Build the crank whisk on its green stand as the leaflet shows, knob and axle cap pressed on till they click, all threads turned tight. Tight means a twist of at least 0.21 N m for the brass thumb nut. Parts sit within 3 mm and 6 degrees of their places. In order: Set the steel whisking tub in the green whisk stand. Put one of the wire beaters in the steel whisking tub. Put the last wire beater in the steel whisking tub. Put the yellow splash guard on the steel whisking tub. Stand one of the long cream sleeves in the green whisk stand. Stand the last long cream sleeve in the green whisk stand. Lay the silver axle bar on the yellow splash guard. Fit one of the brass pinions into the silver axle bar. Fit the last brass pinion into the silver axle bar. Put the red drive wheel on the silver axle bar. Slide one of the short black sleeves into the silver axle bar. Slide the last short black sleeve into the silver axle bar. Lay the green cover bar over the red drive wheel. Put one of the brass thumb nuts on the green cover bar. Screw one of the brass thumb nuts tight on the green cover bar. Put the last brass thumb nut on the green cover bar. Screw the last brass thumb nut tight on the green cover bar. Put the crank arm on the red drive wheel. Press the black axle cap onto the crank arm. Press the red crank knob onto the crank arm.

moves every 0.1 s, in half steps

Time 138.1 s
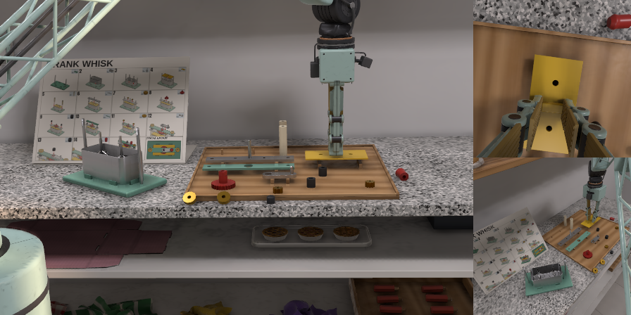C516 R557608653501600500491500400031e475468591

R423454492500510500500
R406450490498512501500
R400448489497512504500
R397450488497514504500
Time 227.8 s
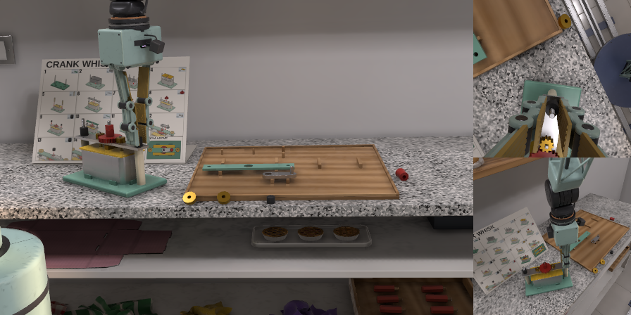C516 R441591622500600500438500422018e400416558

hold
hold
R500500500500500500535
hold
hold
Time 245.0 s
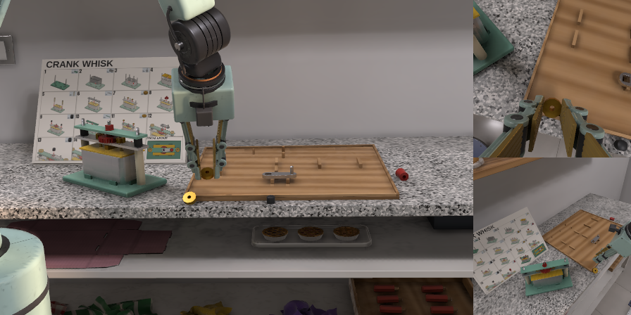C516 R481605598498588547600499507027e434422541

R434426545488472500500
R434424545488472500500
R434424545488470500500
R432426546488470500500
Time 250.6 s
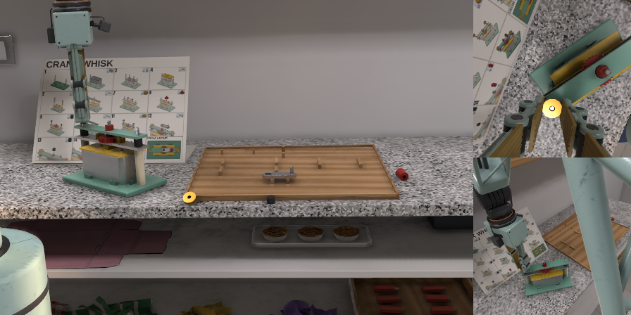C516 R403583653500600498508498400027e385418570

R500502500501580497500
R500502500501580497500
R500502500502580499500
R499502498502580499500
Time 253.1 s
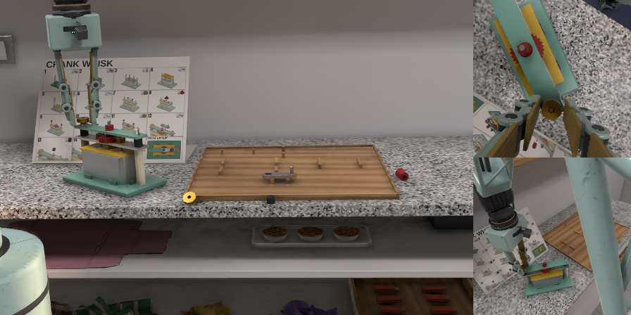C516 R403584652500600500408500461037e385418569

R501500502500420500500
R500500500500420500500
R500500500500420500500
R500500500500420500500
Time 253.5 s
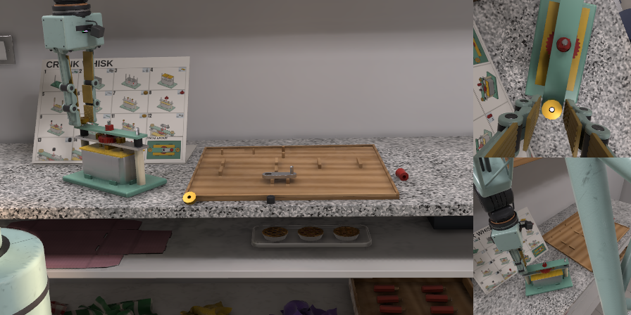C516 R403584652500600500447500415037e385418569

R500500500500420500500
R500500500500420500500
R500500500498420501500
R500500500498422501500
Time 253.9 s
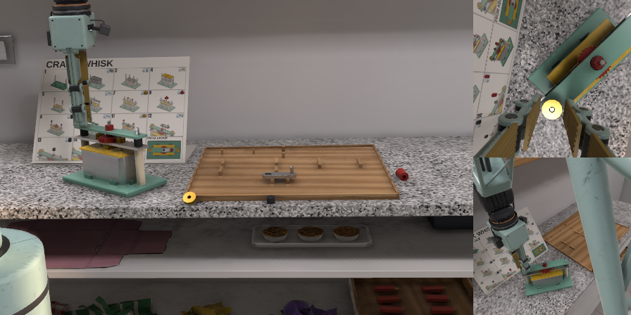C516 R403584652500600500498500400037e385418569

R501500502500422500500
R500500500500420500500
R500500500500420500500
R500500500500420500500
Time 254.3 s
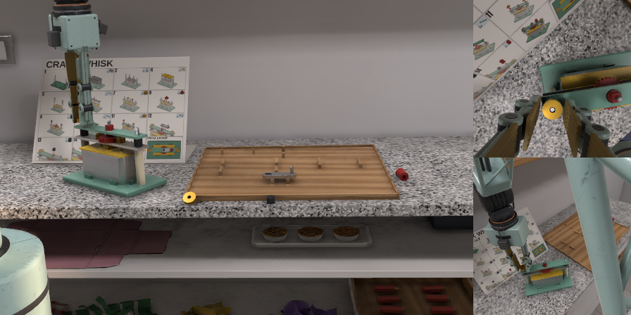C516 R403584653500600500562500421037e385418570

R500500500500420500500
R500500500500420500500
R500500500500420500500
R500500500500420500500
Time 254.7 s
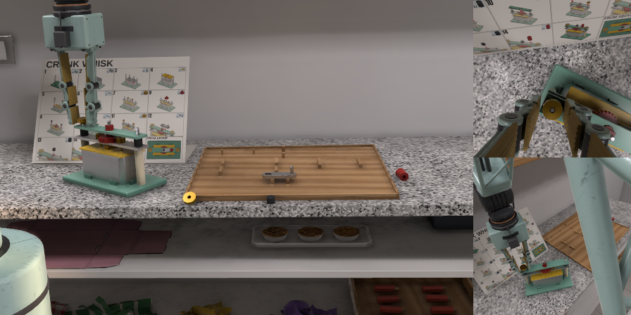C516 R403584652500600500596500471037e385418570

R500500500500422500500
R500500500500422500500
R500500500500420500500
R500500500500420500500
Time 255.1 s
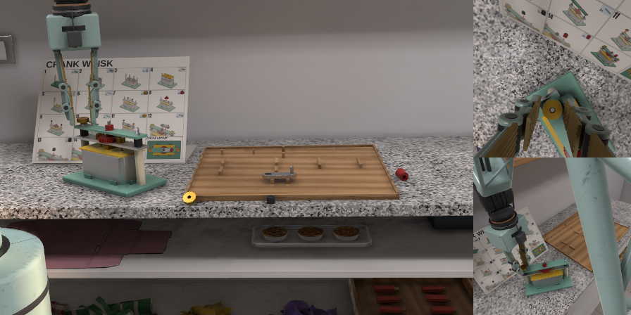C516 R403584652500600500595500531037e385418570

R500500500500420500500
R500500500500420500500
R500500500500420500500
R500500500500420500500
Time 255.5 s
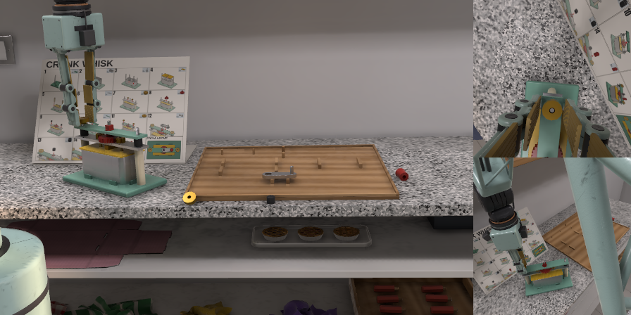C516 R403585653500600500560500580037e385418570

R500500500500420500500
R500500500500420500500
R500500500500420500500
R500500500500422500500
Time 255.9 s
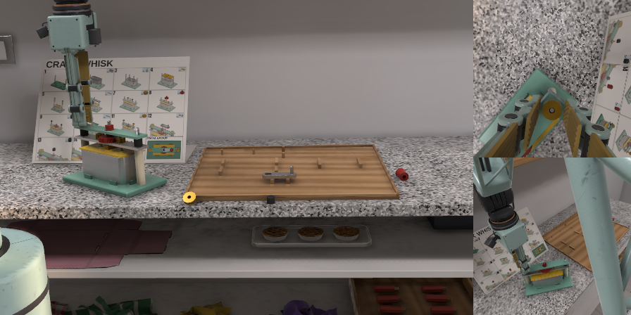C516 R403584652500600500503500600037e385418570

R500500500500422500500
R500500500500420500500
R500500500500420500500
R500500500500424500500
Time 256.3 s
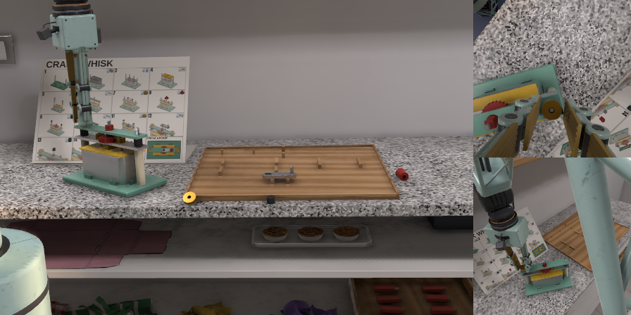C516 R403584653500600500446500584037e385418570

R500500500500450500500
hold
hold
hold
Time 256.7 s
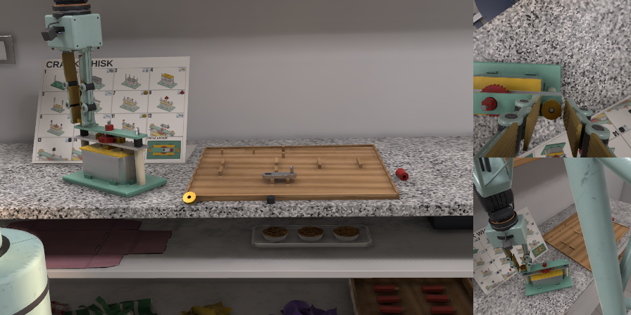C516 R403584652500600500429500570037e385418570

R500500500500500500463
hold
hold
hold
hold
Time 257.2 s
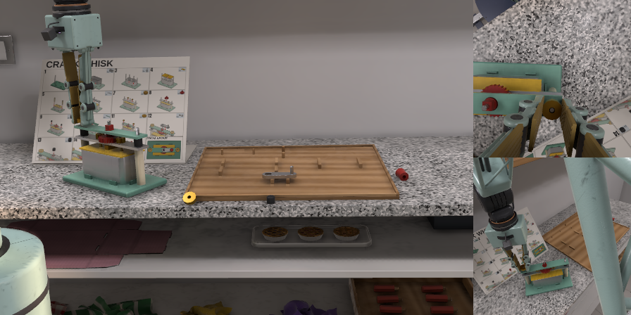C516 R403585652500600500429500570027e385418570

hold
R500500500500516500500
R500500500500548500500
R500500500500570500500
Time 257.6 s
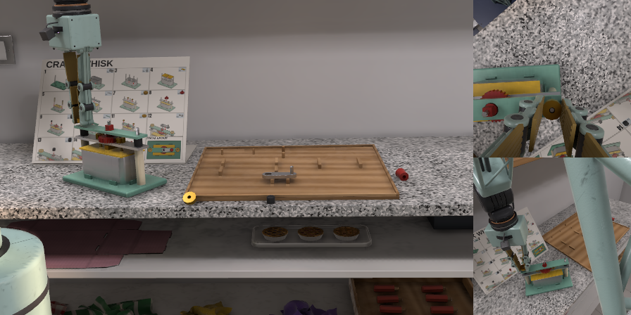C516 R403585652500600500436500576026e385418570

R500500500500578500500
R500500500500580500500
R500498500500580500500
R500498500500580500500
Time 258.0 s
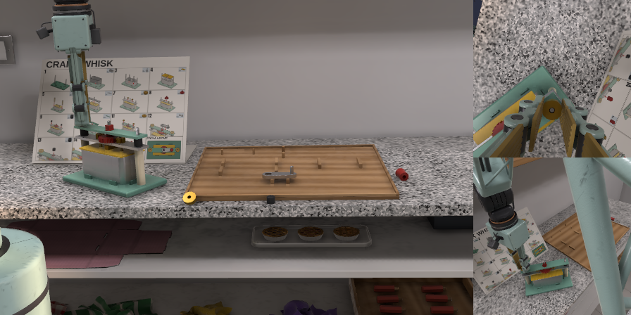C516 R403585652500600500497500600026e385418570

R500498500500578500500
R500498500500578500500
R500498500500580500500
R500498500500580500500
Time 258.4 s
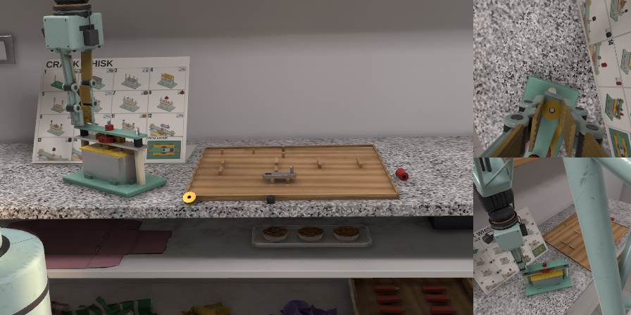C516 R403585652500600500554500584026e385418570

R500498500500578500500
R500498500500578500500
R500498500500580500500
R500498500500580500500
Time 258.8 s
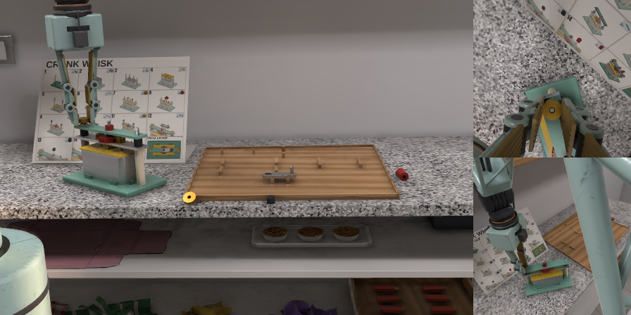C516 R403585653500600500592500538026e385418570

R500498500500580500500
R500498500500580500500
R500498500500580500500
R500498500500578500500
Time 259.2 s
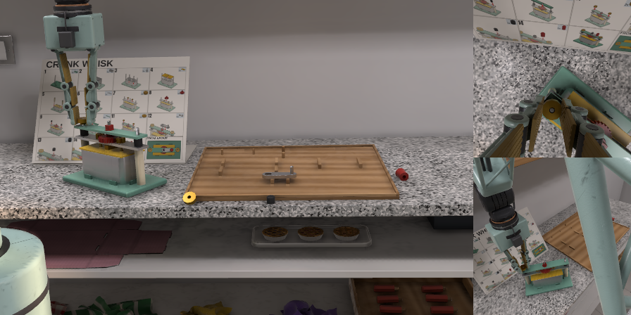C516 R403585653500600500598500478026e385418570

R500498500500578500500
R499498498500580500500
R499498498500580500500
R500498500500578500500
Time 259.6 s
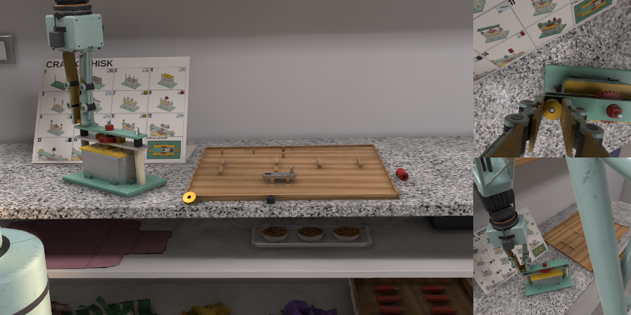C516 R403585652500600500568500427026e385418569

R498498501500578500500
R498498501500580500500
R498498501500580500500
R500498500500580500500
